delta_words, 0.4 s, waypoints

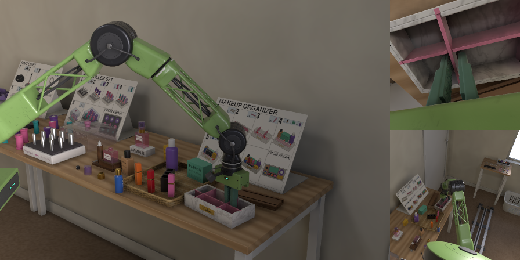R 117 722 1413, 0 100 0, -69 0 73, 13. Base. Camera 745, 0 31 95, 100 0 0

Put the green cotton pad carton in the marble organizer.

R left 12 up 53 away 24 tipnear 3 cw 17 tipleft 4 B500500500
